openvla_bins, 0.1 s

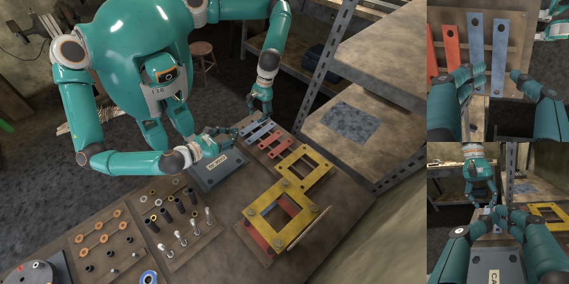R 66 -33 702, 78 -39 48, 61 62 -49, 0, tips 0 -5 145, 12 4 146, -12 4 146. L 179 -112 857, -4 69 72, -62 -58 53, 36, tips 0 27 146, 12 -26 147, -12 -26 147. Base. Camera 705, -5 -60 -80

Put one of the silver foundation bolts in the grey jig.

128 129 129 128 128 128 0 128 128 128 128 128 128 128 128 128 128 128 128 128 128 128 72 128 128 128 128 128 128 128 128 128 128 128 128
